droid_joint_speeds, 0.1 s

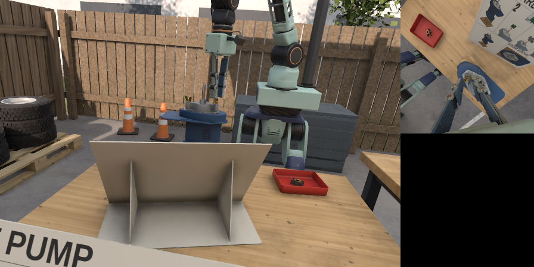R joints 51 22 21 104 -9 56 92, 417 -261 334, 0 0 -100, 88 -47 0, 25. Torso joints 388. Base. Camera 1276 -177 479, -93 -14 -33, -17 98 7

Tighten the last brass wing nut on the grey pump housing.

[0.27, 0.06, 0.35, -0.01, -0.19, 0.02, -2.08, 0.82, 0.000, 0.000, 0.000, 0.00]
